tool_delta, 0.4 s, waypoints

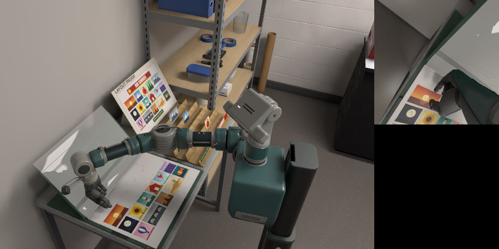R -289 1042 791, 68 68 -27, -55 72 42, 10, tips 16 29 124, 15 65 126, 7 43 72, -10 42 64, -22 39 59. Base. Camera 1084, 2 62 78, 100 -3 0

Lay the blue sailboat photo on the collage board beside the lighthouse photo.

R437485457481503500499t500500500i500499500m499500502r500499502l500500501 B500500500
